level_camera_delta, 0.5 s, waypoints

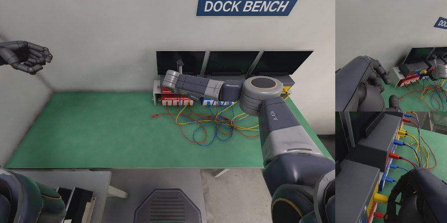R 134 554 521, 0 89 45, 100 4 -8, 0, tips 17 38 105, 19 53 107, 7 43 64, -10 41 58, -21 41 52. L -384 268 374, 81 56 -16, -19 0 -98, 12, tips 18 -28 107, 17 -66 108, 6 -43 74, -10 -40 66, -21 -39 59. Base. Head 0 54. Camera 1495, 0 81 59, 100 0 0

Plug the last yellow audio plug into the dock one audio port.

R500487475500498500509t502492502i499511500m500500508r500500506l500499505 L499501502500500500500t500500501i500500500m500500500r500500500l500500499 B501500500 E499499
